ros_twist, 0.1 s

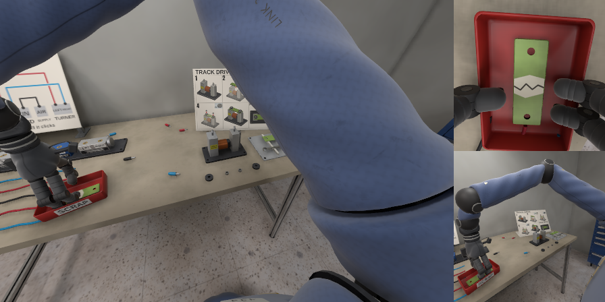R 529 379 33, 0 1 -100, -95 -30 0, 47, tips 0 -36 159, 15 34 160, -15 34 160. Base. Head -14 40. Camera 137 -20 434, 74 -19 -64, -24 -97 0

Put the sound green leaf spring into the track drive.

twist: {linear: {x: -0.001, y: 0.000, z: 0.067}, angular: {x: 0.00, y: 0.00, z: 0.00}}
gripper: {position: 0.048}
thumb: {thumb_x: 0.000, thumb_y: 0.000, thumb_z: 0.000}
index: {index_x: 0.000, index_y: 0.000, index_z: 0.000}
middle: {middle_x: 0.000, middle_y: 0.000, middle_z: 0.000}
cmd_vel: {linear: {x: 0.000, y: 0.000}, angular: {z: 0.00}}
head: {pan: 0.00, tilt: 0.00}
